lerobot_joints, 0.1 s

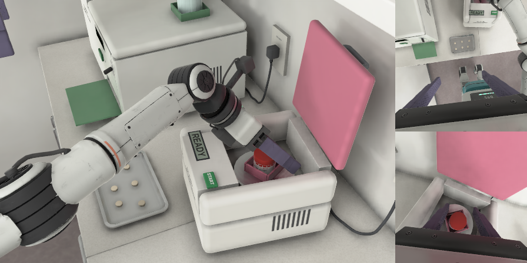R joints 105 -9 -118 25 -85 62 32, 776 -64 134, 64 -11 -76, 3 -98 17, 74. L joints 162 16 -121 66 -27 115 -135, 349 132 408, 0 0 -100, 0 -100 0, 128. Torso joints 285. Camera 416 -592 720, 26 72 -64, 93 -37 -4
{"right_j1.pos": 105.4, "right_j2.pos": -9.0, "right_j3.pos": -117.9, "right_j4.pos": 25.2, "right_j5.pos": -85.1, "right_j6.pos": 61.9, "right_j7.pos": 32.5, "right_grip.pos": 58, "left_j1.pos": 161.7, "left_j2.pos": 16.2, "left_j3.pos": -121.5, "left_j4.pos": 66.1, "left_j5.pos": -26.6, "left_j6.pos": 115.2, "left_j7.pos": -135.3, "left_grip.pos": 100, "t1.pos": 284.5}

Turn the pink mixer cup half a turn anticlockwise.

{"right_j1.pos": 106.4, "right_j2.pos": -8.6, "right_j3.pos": -116.9, "right_j4.pos": 26.7, "right_j5.pos": -84.3, "right_j6.pos": 63.6, "right_j7.pos": 24.6, "right_grip.pos": 58, "left_j1.pos": 161.7, "left_j2.pos": 16.2, "left_j3.pos": -121.4, "left_j4.pos": 66.1, "left_j5.pos": -26.6, "left_j6.pos": 115.2, "left_j7.pos": -135.3, "left_grip.pos": 100, "t1.pos": 284.5}
